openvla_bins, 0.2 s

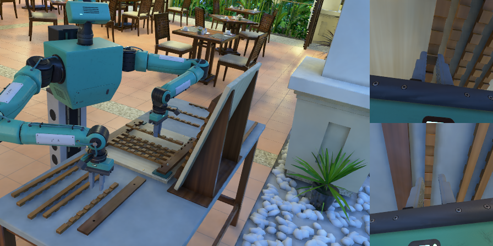R -331 237 1268, -13 90 43, -97 -20 13, 26. L -140 54 1697, -13 89 43, -43 34 -84, 17. Base. Camera 863, 13 -90 -43

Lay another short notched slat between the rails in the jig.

119 140 110 126 149 136 60 128 128 128 128 128 128 18 128 128 128
